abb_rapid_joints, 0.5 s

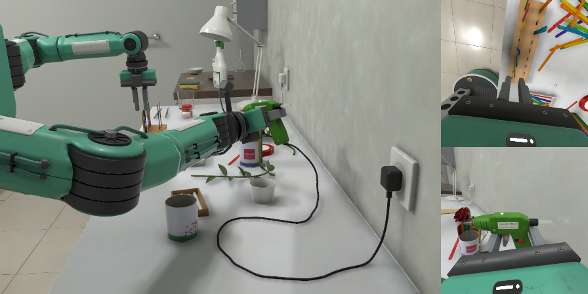R joints 76 4 -92 75 158 25 79, 735 241 182, 68 73 -3, 69 -63 37, 55. L joints 90 107 -86 118 89 -94 -77, 339 602 139, 0 5 -100, 100 4 0, 17. Torso joints 518. Base. Camera 636 -801 438, -3 95 -30, 100 2 -4
T_ROB_R: MoveAbsJ [76.4,3.9,-91.8,75.2,158.0,25.5,79.3], vmax, fine, tool0;
T_ROB_R: g_MoveTo 55.2;
T_ROB_L: MoveAbsJ [90.0,107.5,-86.4,118.0,88.8,-93.5,-77.1], vmax, fine, tool0;
T_ROB_L: g_MoveTo 17.3;
Set_torso [517.9];
Set_base [0.0,0.0,0.0];

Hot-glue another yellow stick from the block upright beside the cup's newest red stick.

T_ROB_L: MoveAbsJ [87.4,107.6,-89.9,118.2,86.8,-88.0,-76.9], vmax, fine, tool0;
Set_base [0.1,-0.1,0.0];
